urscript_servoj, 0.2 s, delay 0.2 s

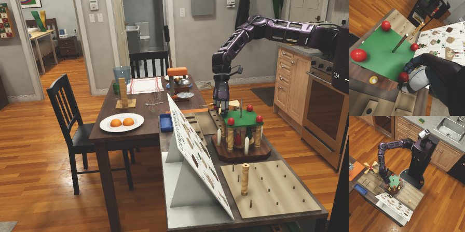R joints 106 37 -125 88 120 -49 -43, 518 -136 165, -5 -27 -96, 20 94 -27, 34, tips 13 16 104, 20 62 105, 5 62 105, -8 35 54, -18 32 49. Torso joints 756. Base. Camera 800 914 617, -6 -91 -40, -99 9 -5
servoj([1.8458, 0.6464, -2.1764, 1.5347, 2.0909, -0.8540, -0.7447])
rq_move(148)
set_thumb([0.013, 0.016, 0.104])
set_index([0.020, 0.062, 0.105])
set_middle([0.005, 0.062, 0.105])
set_ring([-0.008, 0.035, 0.054])
set_little([-0.018, 0.032, 0.049])
set_torso([0.756])
set_base([0.000, 0.000, 0.0000])

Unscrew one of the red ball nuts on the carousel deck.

servoj([2.0134, 0.6012, -2.4098, 1.7405, 1.6348, -0.6321, 0.5750])
set_index([0.020, 0.063, 0.106])
set_ring([-0.008, 0.034, 0.055])
set_little([-0.017, 0.032, 0.049])
set_torso([0.757])
set_base([0.000, 0.000, 0.0001])
